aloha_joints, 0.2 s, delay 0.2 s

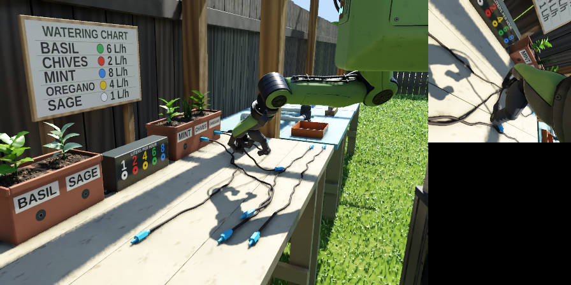R joints -31 44 134 -88 43, 283 -372 80, -23 -31 -92, 91 -39 -10, 29, tips 16 17 107, 16 77 107, 6 44 75, -10 40 66. Torso joints 816. Base. Camera 221 553 370, 18 -95 -26, -98 -18 0
[-0.538, 0.768, 2.337, -1.532, 0.757, 0.30, 0.016, 0.017, 0.107, 0.016, 0.077, 0.107, 0.006, 0.044, 0.075, -0.010, 0.040, 0.066, 0.816, 0.000, 0.000, 0.000]

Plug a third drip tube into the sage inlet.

[-0.490, 0.557, 2.376, -1.456, 0.516, 0.30, 0.015, 0.017, 0.107, 0.016, 0.077, 0.108, 0.006, 0.044, 0.074, -0.010, 0.040, 0.066, 0.816, 0.000, 0.000, 0.000]
